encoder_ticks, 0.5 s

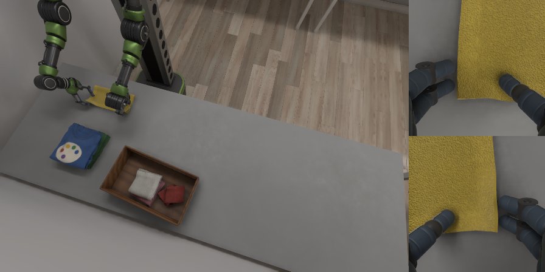R joints -4 19 53 19 -109 -4, 497 -110 811, 5 35 -94, 100 0 5, 46, tips 0 -32 146, 12 31 146, -12 31 147. L joints -3 19 54 18 -109 -4, 497 117 810, 5 -34 -94, -100 0 -6, 46, tips 0 32 145, 12 -31 147, -12 -31 147. Torso joints 762. Base. Camera 887 732 1835, -33 -9 -94, -28 96 1
2001,2269,2653,2262,804,2005,46,0,-32,146,12,31,146,-12,31,147,2010,2265,2659,2256,803,2003,46,0,32,145,12,-31,147,-12,-31,147,762,0,0,2048

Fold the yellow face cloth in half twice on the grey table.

2002,2287,2626,2260,813,2002,46,0,-32,145,12,31,146,-12,32,146,2009,2285,2630,2255,812,2000,46,0,33,146,12,-32,146,-12,-32,146,762,0,0,2048
